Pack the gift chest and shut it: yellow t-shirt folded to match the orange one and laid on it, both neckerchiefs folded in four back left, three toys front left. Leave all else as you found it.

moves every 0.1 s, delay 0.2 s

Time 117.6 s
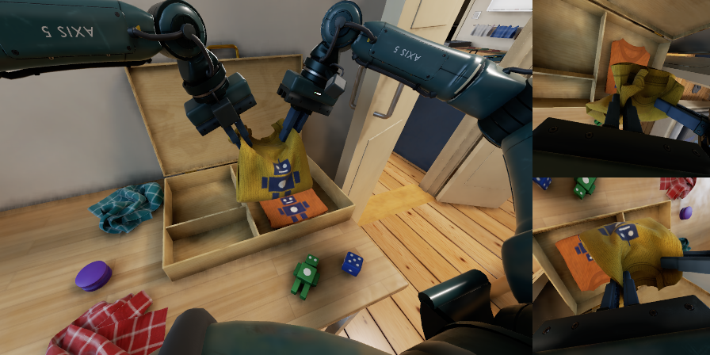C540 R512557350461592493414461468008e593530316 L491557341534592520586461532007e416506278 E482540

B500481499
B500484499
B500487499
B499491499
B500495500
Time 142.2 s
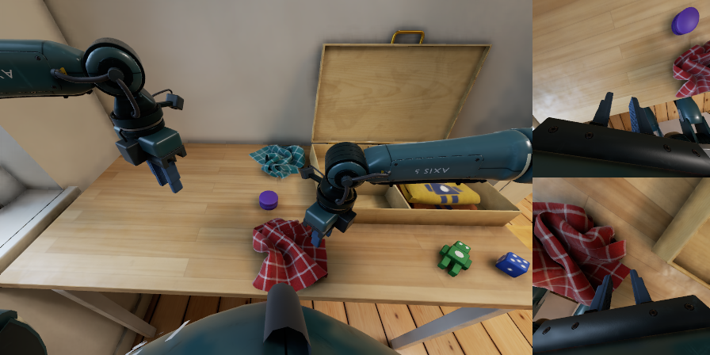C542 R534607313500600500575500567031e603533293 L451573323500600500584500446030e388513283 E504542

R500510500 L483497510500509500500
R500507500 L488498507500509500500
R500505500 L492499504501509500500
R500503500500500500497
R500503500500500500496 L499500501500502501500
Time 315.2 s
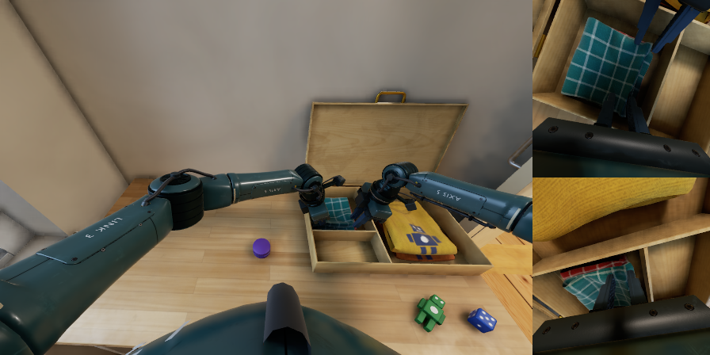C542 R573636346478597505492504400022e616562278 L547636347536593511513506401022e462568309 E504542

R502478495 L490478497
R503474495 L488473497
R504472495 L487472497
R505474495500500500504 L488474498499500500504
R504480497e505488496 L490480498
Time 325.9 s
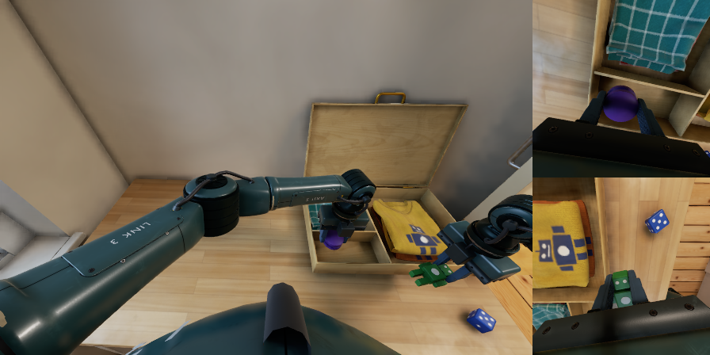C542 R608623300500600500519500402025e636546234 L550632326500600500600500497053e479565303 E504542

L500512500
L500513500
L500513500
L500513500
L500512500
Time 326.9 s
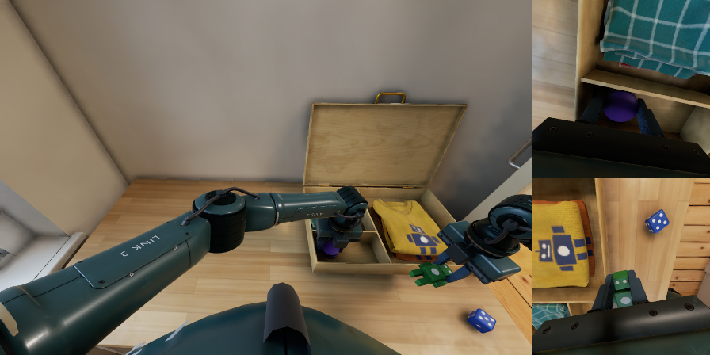C542 R608623300500600500519500402025e636546234 L550644325500600500600500497053e482570300 E504542

L500500500
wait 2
L500500500
L500501500500500500510
L500502500500500500509
hold
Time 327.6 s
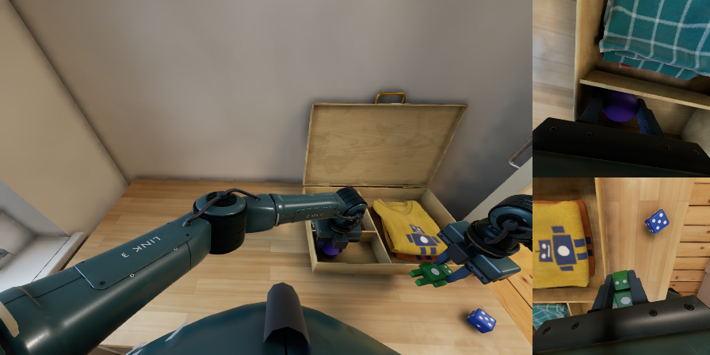C542 R608623300500600500519500402025e636546234 L550645325500600500600500497053e482571299 E504542

L500500500
hold
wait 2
L500496500
L500491500
L500484500
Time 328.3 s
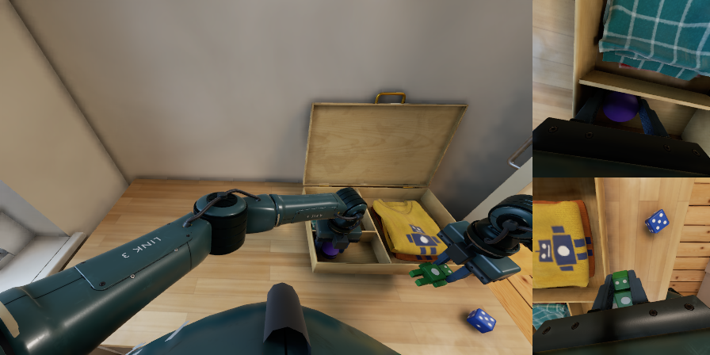C542 R608623300500600500519500402025e636546234 L550645325500600500600500497062e482571299 E504542

L500479500
L500475500
L500474500
L500477499
R500500500500501500500 L499480500499500500500
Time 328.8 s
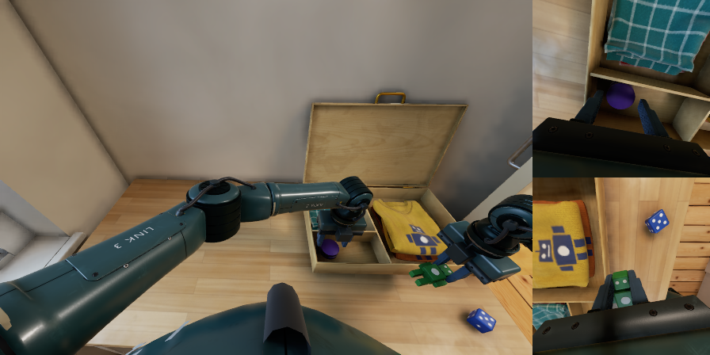C542 R608623300500600500519500402025e636546234 L550635325500600501600500497062e480567302 E504542

R498500502500503500500 L495484500499501500500
R495501504500506500500 L489487499500503500500
R490502508500507500500 L481489497500504500500
R486503511500507500500e499503516 L472488497500504500500
R482503514500507500500 L464489496499504500500
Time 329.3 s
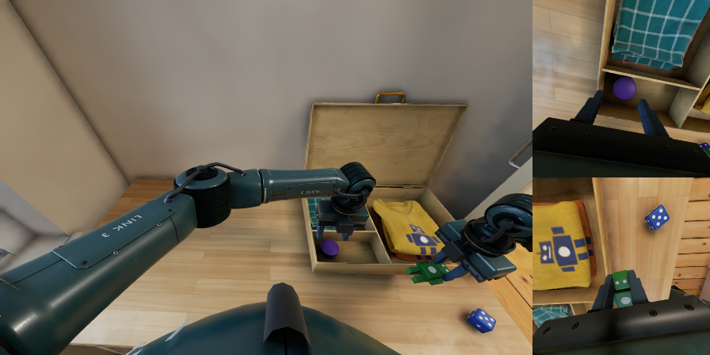C542 R607624302500600500513500401025e636546235 L547626325500600500600500495062e475562306 E504542

R480503517500507500500 L458490495499503500500
R478505517500507500500 L454490495499503500500
R477505518500507500500 L451490495500504501500
R476505519500507500500 L449491494499504501500
R475504520500507500500 L450492494499504500500
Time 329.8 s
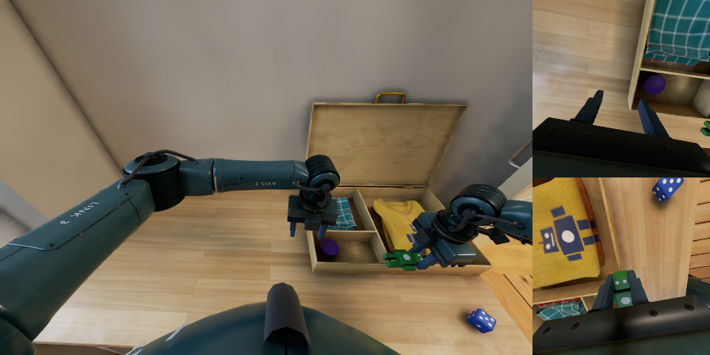C542 R597626310500600500500500400025e634549246 L526620323501600500599500488062e454560313 E504542

R477504519500507500500 L452493495499504500500
R479504517500507500500 L455494495500504501500
R482504515501507500500 L461495496500504501500
R484503513501507500500 L468496497499504500500
R489502509500507500500e493500514 L477497497499504500500
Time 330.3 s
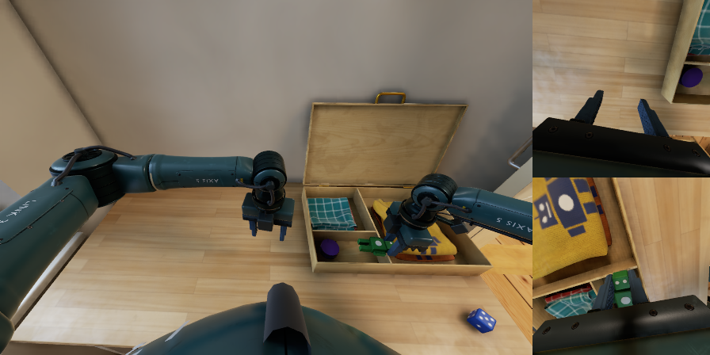C542 R585628319500600500487500401025e629554260 L501616320500600501598500481062e428558312 E504542

R493501506500506500500e495499510 L485498498
R497500503500504500500 L493499499500502501500
L498500500
hold
hold
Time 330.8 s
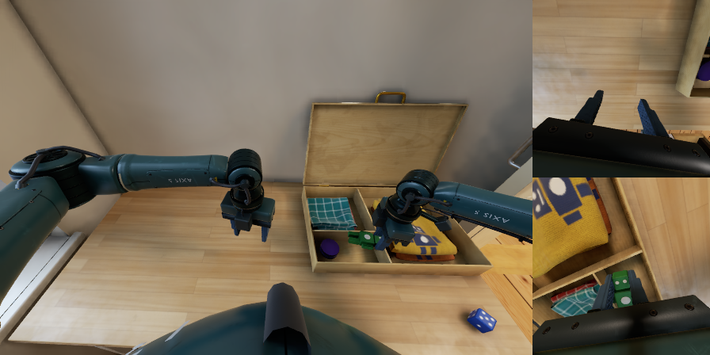C542 R580629323500600500477500403025e626555266 L492614319500600500597500475062e417556309 E504542

R499503500
R499507501
R499510501
R499512500
R499513500
R500513500
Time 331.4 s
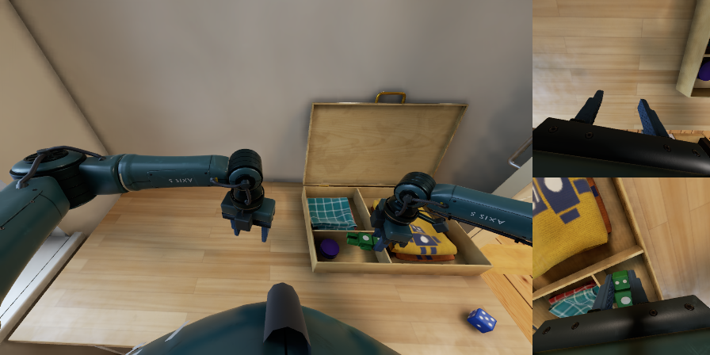C542 R580631323500600500477500403025e625556267 L492614319500600500597500475062e417556309 E504542

R500513500
R500514500
R500515500
R500515500
R500513499
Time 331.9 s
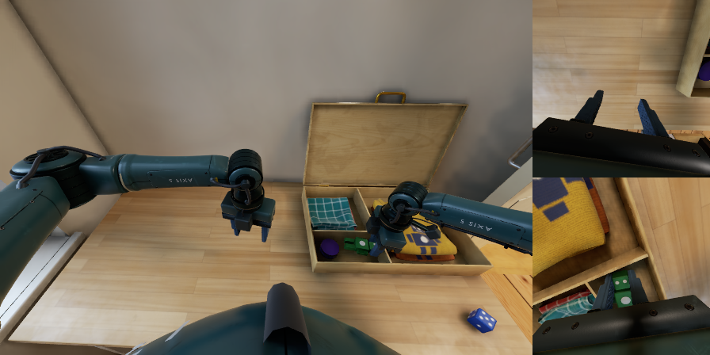C542 R580638323500600500477500403025e624559268 L492614319500600500597500475062e417556310 E504542

R500511500
R500508500
R500505500
R500502500
hold
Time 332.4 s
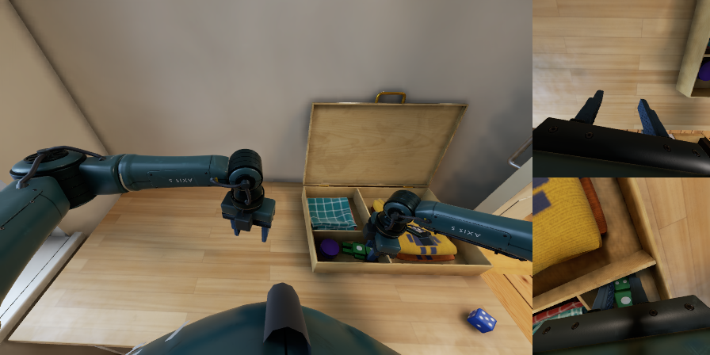C542 R580645323500600500477500403025e623562268 L492614319500600500597500475062e417556309 E504542

hold
R500501500500500499510
hold
hold
hold
R500500500
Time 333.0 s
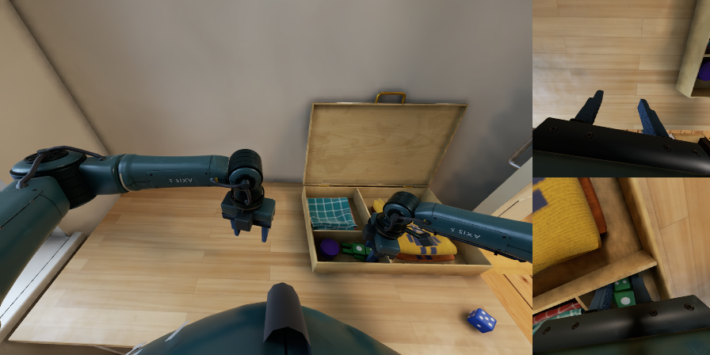C542 R580645323500600501477501403035e623562268 L492614319500600500597500475062e417556310 E504542

hold
R500497500
R500493500
R500486500
R500479500
R500474500
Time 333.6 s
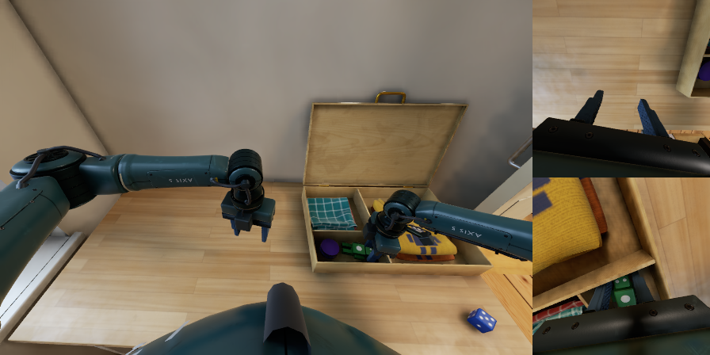C542 R580643323500600501477501403035e623562268 L492614319500600500597500475062e417556310 E504542

R501473500
R500475500
R500480500
R502486499499498500500
R504491497500493500500
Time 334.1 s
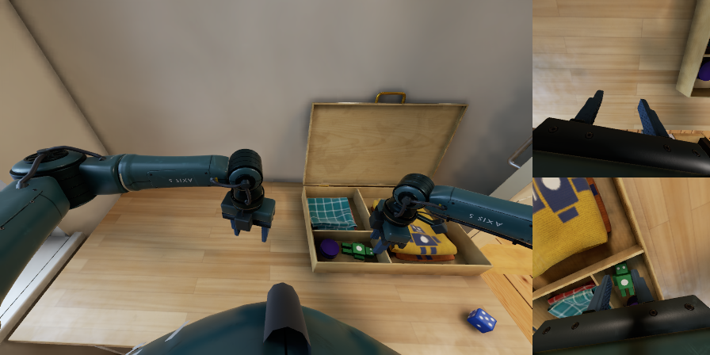C542 R580630323500600501477501403035e625557266 L492614319500600500597500475062e417556310 E504542

R509494492500490500503
R515496487500489500500
R521496483500488501500
R525497480500488500500
R528497477499489500504
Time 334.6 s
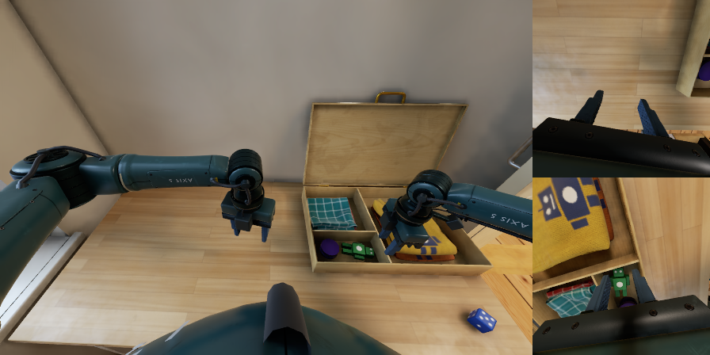C542 R585626319500600501492501400038e628554262 L492614319500600500597500475062e417556309 E504542

R530497475499489500500
R532497474500489500500
R531498474500489500500
R530499475500489500503
R528499476500488500500
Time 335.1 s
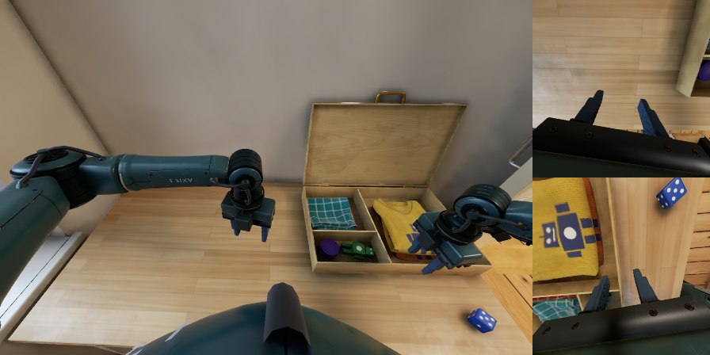C542 R600624306500600500513500401042e634549245 L492614319500600500597500475062e417556310 E504542

R527501477500488500500
R526503477500487500500
R527507476500486500503
R528509475500486500500
R527511476499486500500
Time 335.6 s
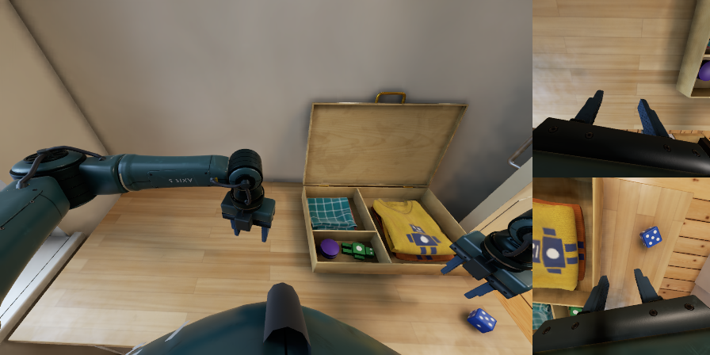C542 R615625294500600501535501406048e636543228 L492614319500600500597500475062e417556310 E504542

R525512478499486500500
R520511482500486500504
R514508487500486500500e499497489
R508505492500489500500e500502493
R503502497500494500500e499500497
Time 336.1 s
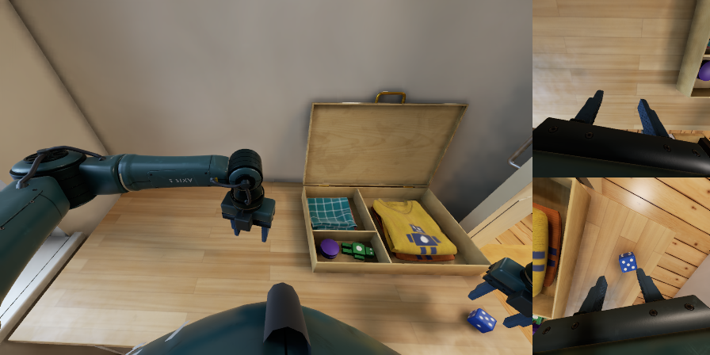C542 R627631282500600500558500418052e635538218 L492614319500600500597500475062e417556310 E504542

R501500500
R500500500
hold
R500502500500501500497
R501505500500503500497
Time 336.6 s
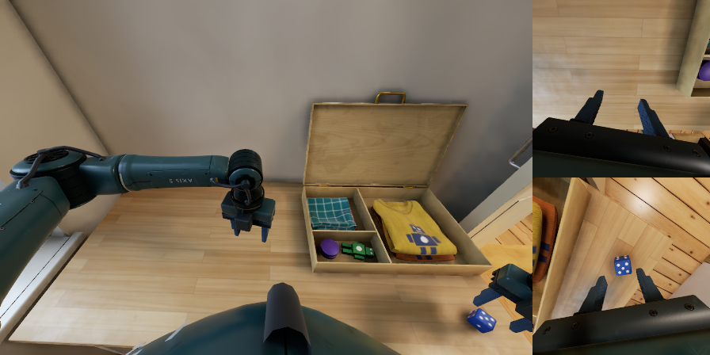C542 R629632281500600500564500423052e635538217 L492615319500600500597500475062e417556309 E504542

R502509500500504500497
R502513500500504500500
R501515500500503500500
R501516499
R500517500
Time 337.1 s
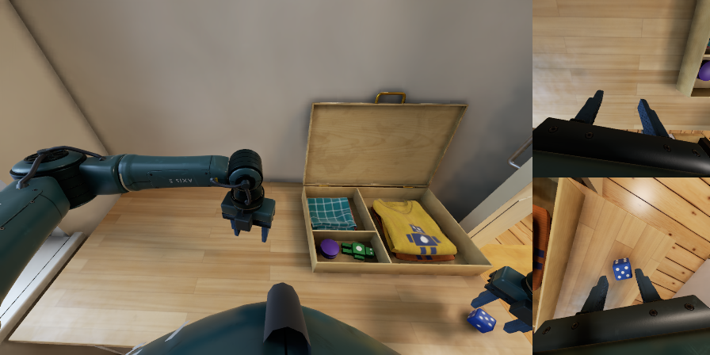C542 R629636281500600500560500420047e635539219 L492614319500600500597500475062e417556310 E504542

R500517500
R500515500
R500511500
R500507499
R500503500
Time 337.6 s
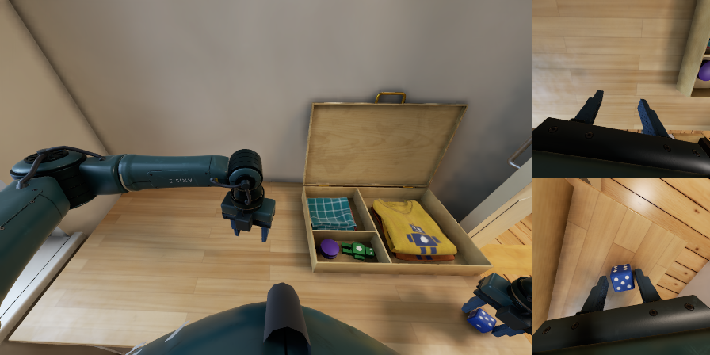C542 R629645281500600500559500419047e636542223 L492614319500600500597500475062e417556309 E504542

hold
hold
R500500500500500500496
hold
R500500500500500500496
R500500500500500500496
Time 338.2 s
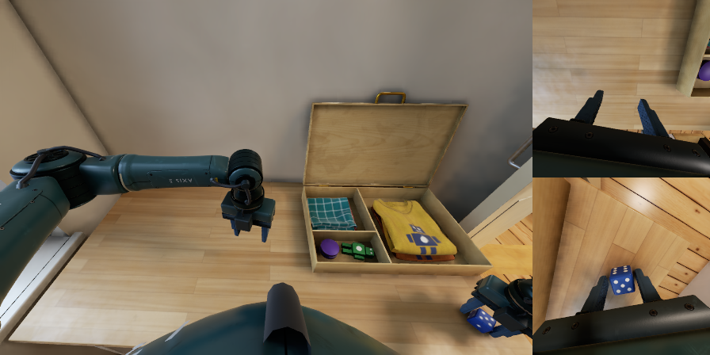C542 R630646281500600500559500419047e636542224 L492614319500600500597500475062e417556310 E504542

hold
R500500500500500500496
hold
R500500500500500500496
hold
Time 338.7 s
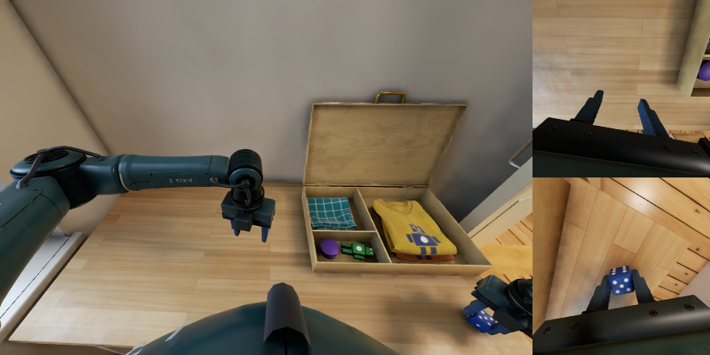C542 R630646281500600500559500419035e636542224 L492614319500600500597500475062e417556310 E504542

R500500500500500500496
hold
R500500500500500500496
R500500500500500500505
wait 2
R499495500500498500500
R498490500500496500500
R497483501500496500500
R495479502500496500500
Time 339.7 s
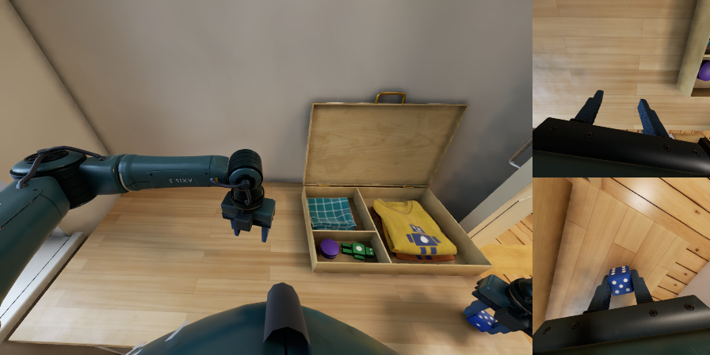C542 R629645281500600500561500421033e636542224 L492614319500600500597500475062e417556309 E504542

R494475503500496500500
R493475503500495500500
R492478503500495500500
R490482504500495500500
R487487506500493500500
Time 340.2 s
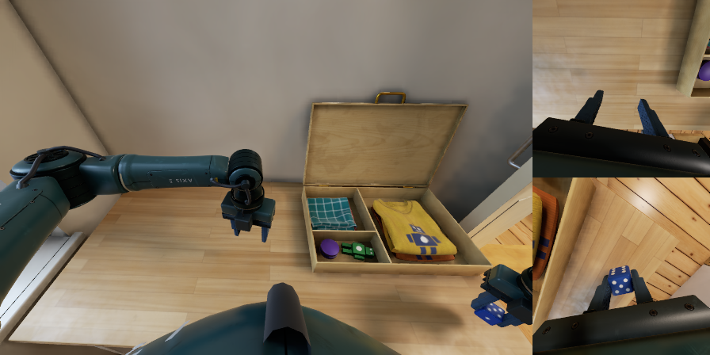C542 R626633282500600500567500426033e635539219 L492614319500600500597500475062e417556310 E504542

R482491508500491500500
R476493512500489500500
R471494515500489500500
R465495518500489500500
R462495520500489500500
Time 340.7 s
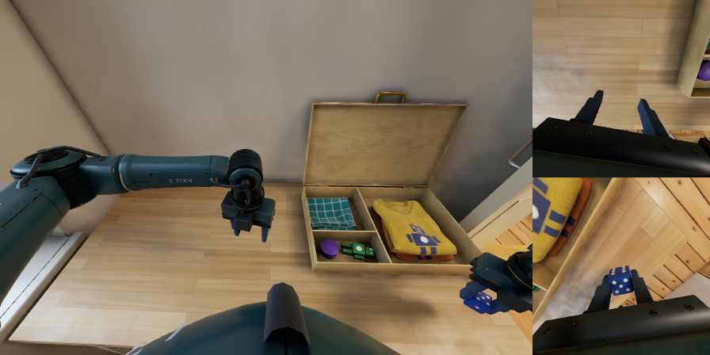C542 R617627287500600500578500437033e636540220 L492614319500600500597500475062e417556310 E504542

R462495520500488501500
R462496520500488501500
R464498519500489500500e498510533
R467499518500489500500
R470500517500490500500
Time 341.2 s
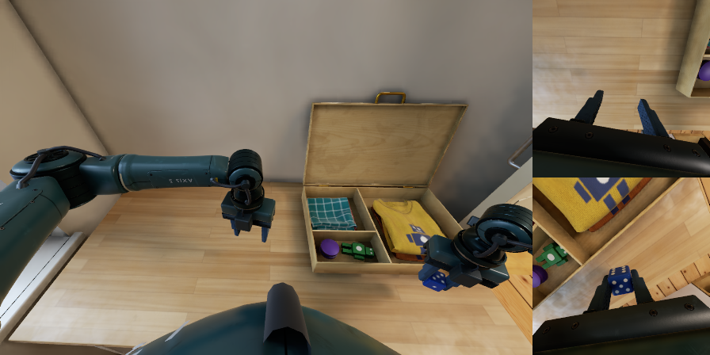C542 R597625297500600500589500455033e636546235 L492614319500600500597500475062e417556310 E504542

R471502515500491500500
R471503515500492500500
R471504516501492501500
R471505517501492501500
R471505516500492500500
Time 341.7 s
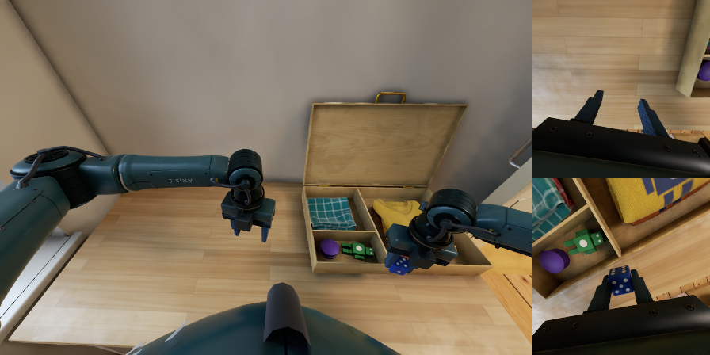C542 R581625306500600500596500471033e632551252 L492614319500600500597500475062e417556310 E504542

R473505515500492500500
R475505514500491500500
R479505512500491500500e487504522
R483505510500492500500e488501519
R488503507501492500500e492503511
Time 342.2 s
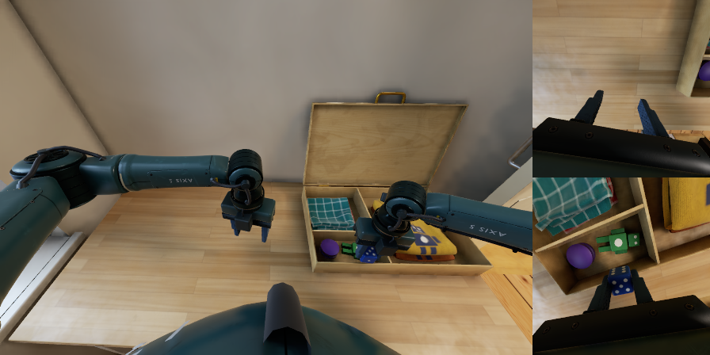C542 R567628314500600500599500486033e625557267 L492614319500600500597500475062e417556310 E504542

R492502504501492500500e495501507
R496501502e497501504
hold
hold
hold
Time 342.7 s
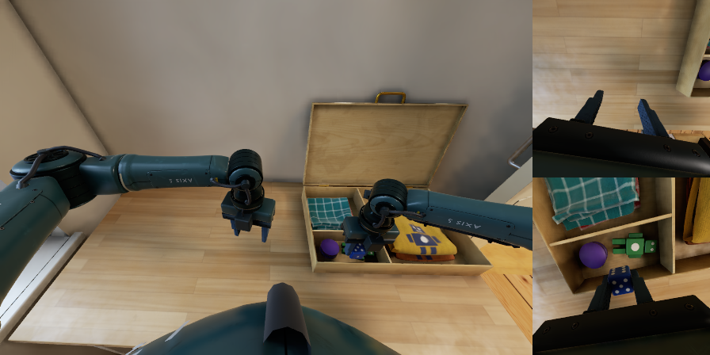C542 R562629317500600501600500498033e621557273 L492614319500600500597500475062e417556309 E504542

R499501500
R498502500
R497504501
R497505501
R498508500
R499510500
R500513500
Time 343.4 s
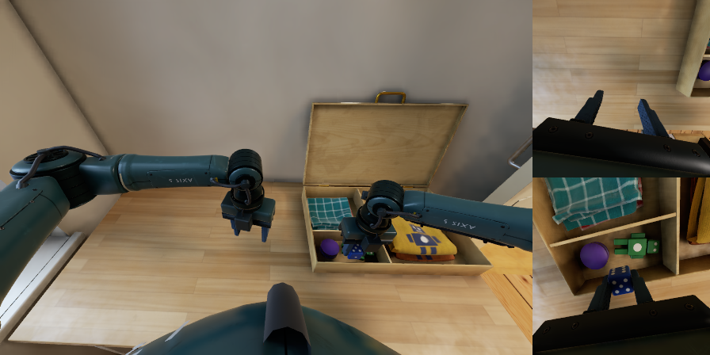C542 R561631317500600501600500497033e620558274 L492614319500600500597500475062e417556310 E504542

R500515500
R500516500
R500516500
R500516500
R500514500
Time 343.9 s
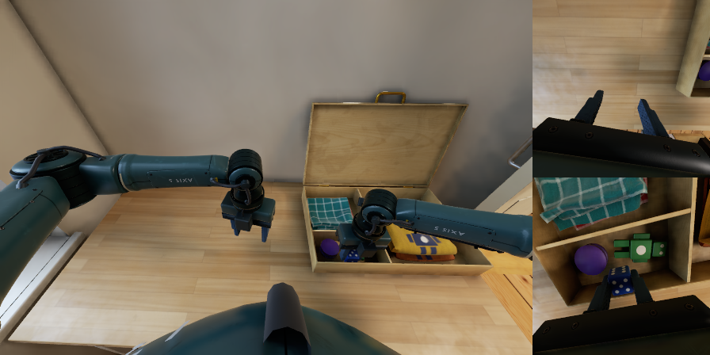C542 R561638317500600500600500497033e619561274 L492614319500600500597500475062e417556310 E504542

R500510499
R500506500
R500503500
hold
hold
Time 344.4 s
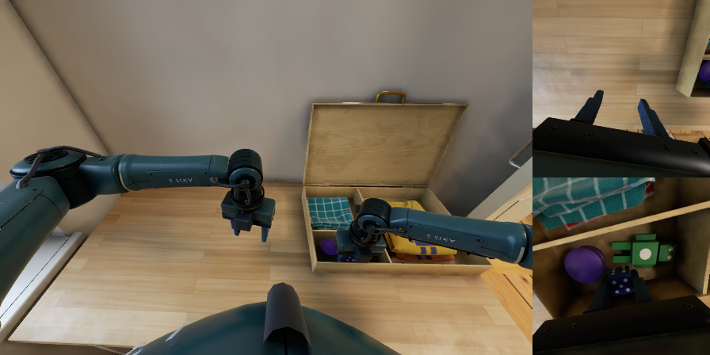C542 R561644317500600501600500497033e618564274 L492614319500600500597500475062e417556310 E504542

R500500500499500500510
R500500500499500500507
R500500500
hold
hold
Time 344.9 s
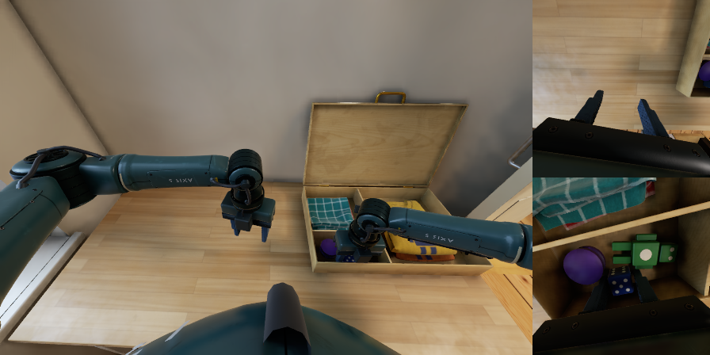C542 R561644317500600500600500497040e617564275 L492614319500600500597500475062e417556310 E504542

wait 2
R500497500
R500493500
R500486500
R500481500
R500478501
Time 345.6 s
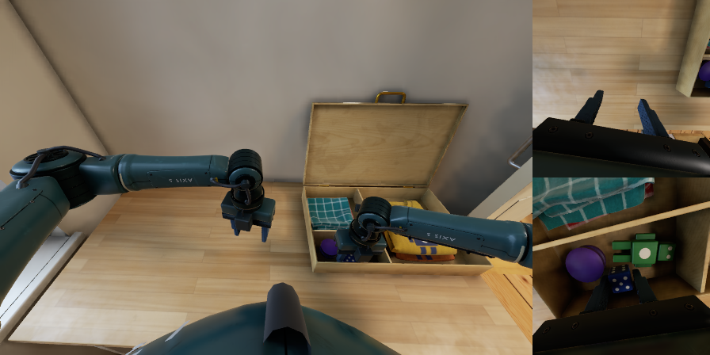C542 R561642317500600500600500498040e618564275 L492614319500600500597500475062e417556309 E504542

R500476500
R500476500
R500476500501500500500
R503476502503503500500e506487496
R506475503505507501500
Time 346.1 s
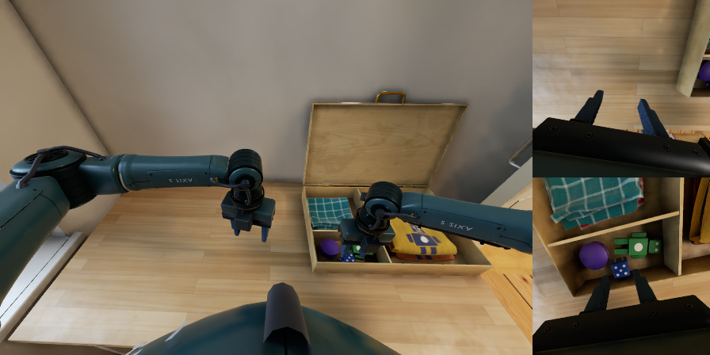C542 R561630317500600500600500497040e620559274 L492614319500600500597500475062e417556310 E504542

R511473505506508501500
R514472507506508501500
R517472508507509500500
R518473509507509500500
R518475508506508500500
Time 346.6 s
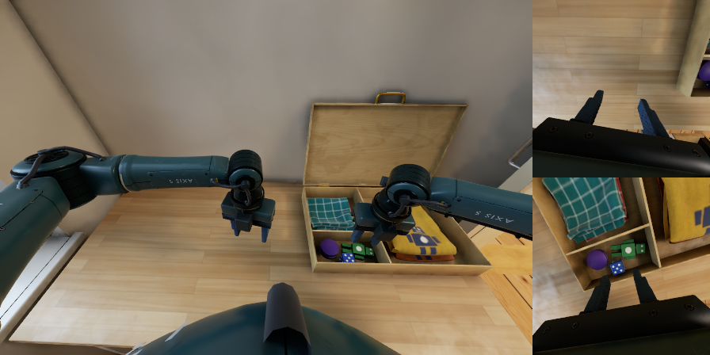C542 R566617319499600510599502485040e625553269 L492615319500600500597500475062e417556309 E504542

R517478508506508501500
R513484506507509501500
R508490504506508500500
R504496502504505500500
hold
